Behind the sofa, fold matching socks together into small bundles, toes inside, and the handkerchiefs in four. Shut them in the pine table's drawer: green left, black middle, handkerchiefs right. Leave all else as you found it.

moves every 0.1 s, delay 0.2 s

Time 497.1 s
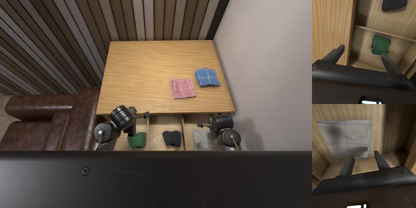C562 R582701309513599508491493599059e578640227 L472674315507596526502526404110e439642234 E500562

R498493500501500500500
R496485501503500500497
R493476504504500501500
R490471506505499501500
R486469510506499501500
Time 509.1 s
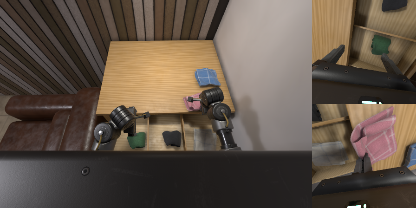C562 R568683338510597520494480598003e575641251 L472674315507596526502526404110e439642234 E500562

R504505478501502501500
R502505481
R501504487
R501503493
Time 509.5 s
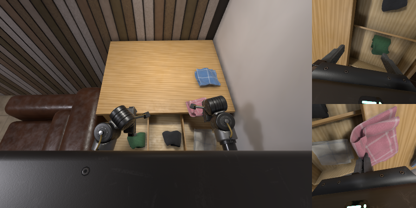C562 R570685329510597521497479598003e577641241 L472674315507596526502526404110e439642234 E500562

hold
hold
R501503498500501501500
R501506495500502501500
R502511492501503501500
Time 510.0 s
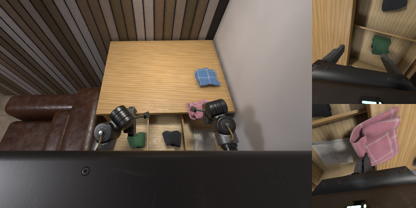C562 R570686327510597521497479598003e577641239 L472674315507596526502526404110e439642234 E500562

R502514491501503501500
R503515490500503502500
R502515490
R501516490500502501500
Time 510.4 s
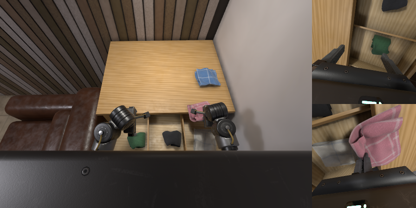C562 R571690324509597521501478598003e577641235 L472674315507596526502526404110e439642234 E500562

R502516490500502501500
R502516490499503501500
R501515490
R501514489499502500500
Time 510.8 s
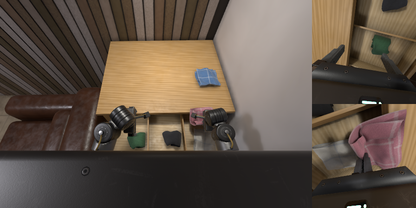C562 R572697320508598520505479598003e576641231 L472674315507596526502526404110e439642234 E500562

R501513486
R500510484498501501500
R500508483498501501500
R500506483498501501500
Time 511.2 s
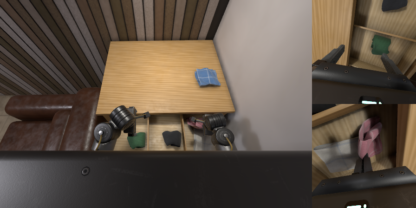C562 R572703315508598519507481598003e577641227 L472674315507596526502526404110e439642234 E500562

R500505482498501500500
R500503485498501500500
R500502488
hold
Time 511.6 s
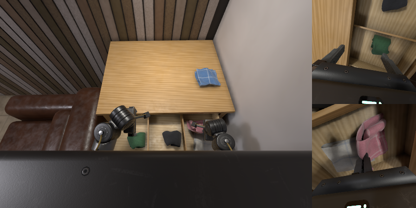C562 R572705308508598516509483598003e577640222 L472674315507596526502526404110e439642234 E500562

hold
hold
hold
R502500496499499500500
R503501492
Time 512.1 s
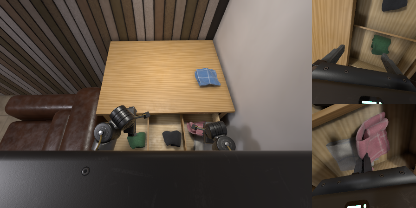C562 R572705306508599515509484598003e577640221 L472674315507596526502526404110e439642234 E500562

R505501486498499500500
R505501483497498499500
R505502482497498499500
R505503481497498499500
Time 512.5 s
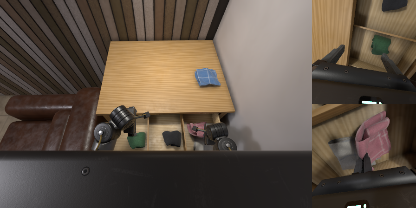C562 R574706302508599513508486599003e576639218 L472674315507596526502526404110e439642234 E500562

R504505481496498500500
R503506482496499500500
R502506485497499500500
R501505490498499500500
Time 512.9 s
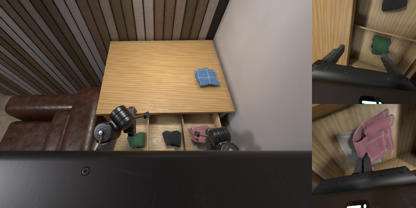C562 R575707295508599509504491600003e576638213 L472674315507596526502526404110e439642234 E500562

R500503494
R500502498e497500499
Re498500500
hold
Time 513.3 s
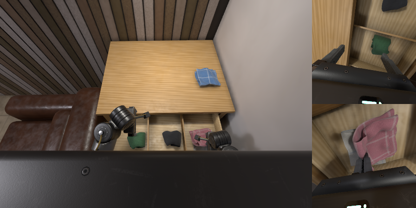C562 R576709291508599506503493600003e575637212 L472674315507596526502526404110e439642234 E500562

hold
R500499500500500500510
R501499498500500499507
R501500496500500499521
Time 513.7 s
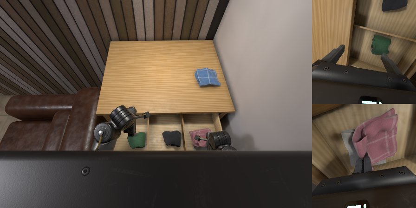C562 R576709291508599506503493600003e575637212 L472674315507596526502526404110e439642234 E500562

R500500494
R499499494500501500521
R500497494
R500496494500500500506
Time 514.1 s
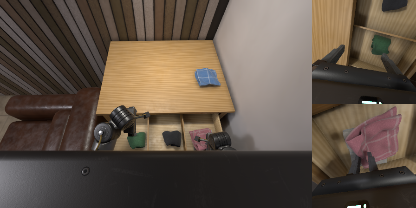C562 R576709289509599506503493600031e577637210 L472674315507596526502526404110e439642234 E500562

R500494495
R500491498500500500504
R500486501501500500500
R500481504502500500500
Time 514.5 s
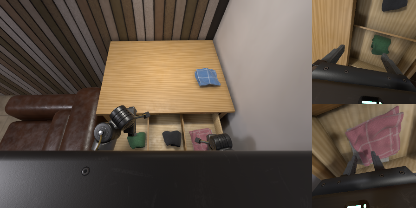C562 R576707287509599506504493600046e577636208 L472674315507596526502526404110e439642234 E500562

R499480507502500500500
R499482508502500500500
R500489506
R501496502500500499503
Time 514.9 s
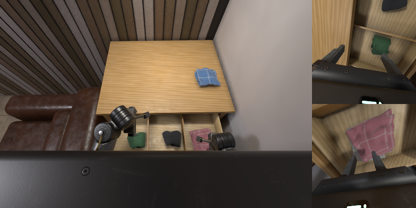C562 R576700289509599509504491600046e575636207 L472674315507596526502526404110e439642234 E500562

hold
R501500500500500500500
hold
hold
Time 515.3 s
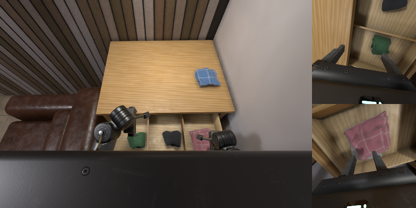C562 R576698290509599509504490599049e576636208 L472674315507596526502526404110e439642234 E500562

hold
R500500500
hold
hold
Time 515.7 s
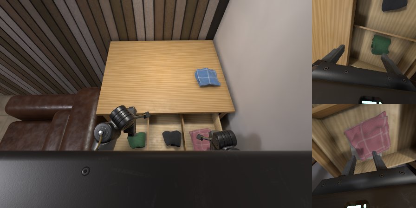C562 R576698290509599509504490599049e575636208 L472674315507596526502526404110e440642234 E500562

R500493503501500499500
R501485508502499499500
R502476514503499498500
R502471519504499498500e509503511
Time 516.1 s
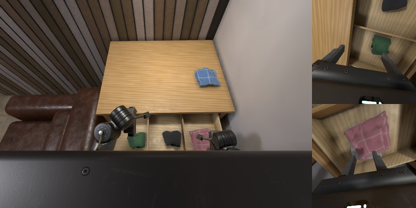C562 R576696291510599510504489599049e577636208 L472674315507596526502526404110e439642234 E500562

R503470524505499498500
R503473528504498498500
R504476531504499498500
R504479533504499499500
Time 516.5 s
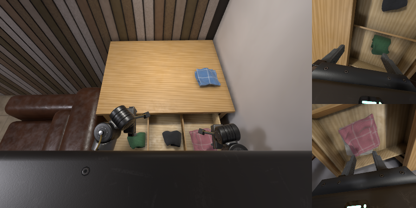C562 R577685299512598516502483599049e579638214 L472674315507596526502526404110e439642234 E500562

R504482534503499499500
R504484536503499499500
R506488537
R506492538502500500500
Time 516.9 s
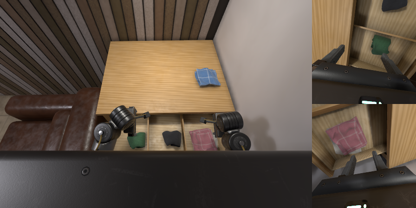C562 R579676313514597521499479598049e578640227 L472674315507596526502526404110e439642234 E500562

R506496538502499500500
R506499538503499500500
R507500537
R508500538502499500500
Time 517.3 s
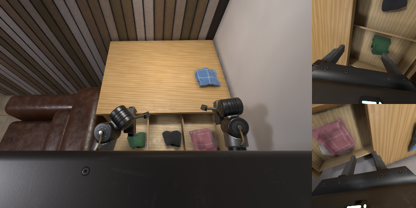C562 R581674328514596524498476597049e577641241 L472674315507596526502526404110e439642234 E500562

R508501538
R508502538502499500500
R507502537
R507502537502500500500
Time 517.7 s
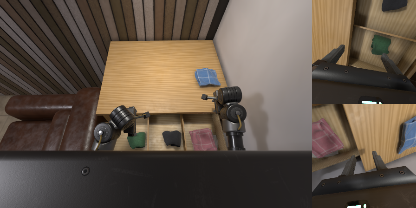C562 R584674344513596526497474597049e576640255 L472674315507596526502526404110e439642234 E500562

R507503538502500500500
R506505537
R506508538501499501500
R506509536
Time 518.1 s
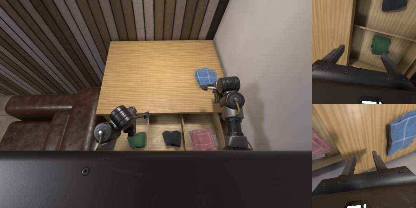C562 R587676359513595528497472596049e578637269 L472674315507596526502526404110e439642234 E500562

R504508529501500501500
R503506520
R502503511
R501501503501500500500
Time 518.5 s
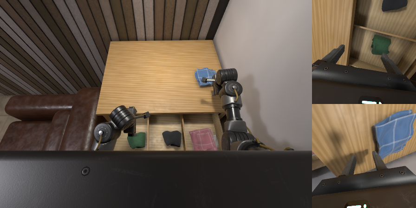C562 R589679372512595528497472596049e578632279 L472674315507596526502526404110e439642233 E500562

hold
hold
hold
R500499504
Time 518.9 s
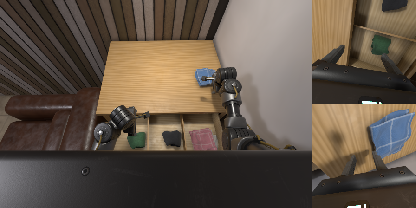C562 R590680374512595529497471596049e578632280 L472674315507596526502526404110e439642234 E500562

R500499507499500500500
R500498511497500500500
R500499513496500501503
R500498516496500501500
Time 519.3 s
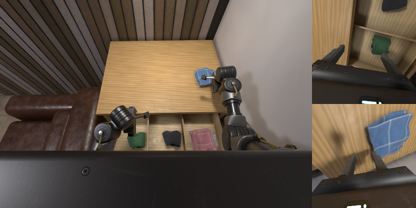C562 R590679377512596527497473596049e579630283 L472674315507596526502526404110e439642234 E500562

R500499516495500501500
R500500515494500501500
R500501515493500501500
R499504514493500501500
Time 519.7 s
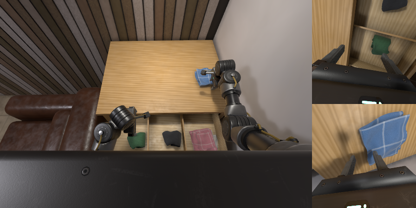C562 R590679383510597521498479598052e578624294 L472674315507596526502526404110e439642234 E500562

R500507512493500501500
R500511508493501502500
R500513504493501502500
R500512501495500501500
